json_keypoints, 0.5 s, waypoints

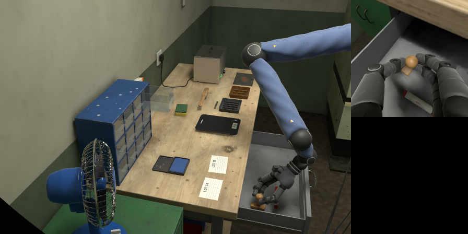R 515 168 811, 60 31 -74, 45 -89 0, 19, tips 0 -19 176, 15 24 178, -15 21 177. Camera 542 1360 1835, 25 -84 -48, -96 -28 -1
{"arm": {"points": [442.2, 131.6, 899.8, 505.8, 185.9, 811.5, 523.5, 150.7, 811.4], "thumb": [0.0, -19.3, 176.2], "index": [15.2, 24.1, 177.8], "middle": [-15.2, 21.2, 177.2]}}

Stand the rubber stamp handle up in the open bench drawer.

{"arm": {"points": [440.5, 132.0, 898.4, 507.3, 179.7, 810.0, 518.3, 157.8, 810.0], "thumb": [0.0, -9.4, 172.9], "index": [15.2, 14.2, 174.8], "middle": [-15.2, 13.6, 174.4]}}
